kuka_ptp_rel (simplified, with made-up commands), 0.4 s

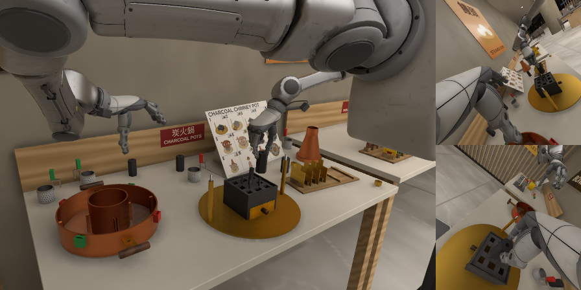R joints 65 47 -84 100 -86 38 146, 485 -17 212, 0 0 -100, 1 100 0, 15, tips 15 28 134, 16 70 135, 7 48 68, -11 47 60. L joints 49 90 -84 97 -1 45 62, 543 361 320, 14 -40 -90, -30 85 -43, 104, tips 8 15 130, 25 -117 132, 7 -118 133, -11 -118 129. Torso joints 860. Base. Camera -200 653 577, 76 -55 -34, -57 -82 3

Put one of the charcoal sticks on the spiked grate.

R: PTP_REL {A1 -0.98, A2 -0.63, A3 -0.23, A4 -1.12, A5 -0.22, A6 -0.50, A7 -1.00}
R: GRIP(0.5)
R: SET_thumb({thumb_x -1.0, thumb_y 0.9, thumb_z -1.0})
L: PTP_REL {A1 -0.01, A2 -0.01, A3 0.00, A4 -0.06, A5 0.02, A6 0.05, A7 -0.02}
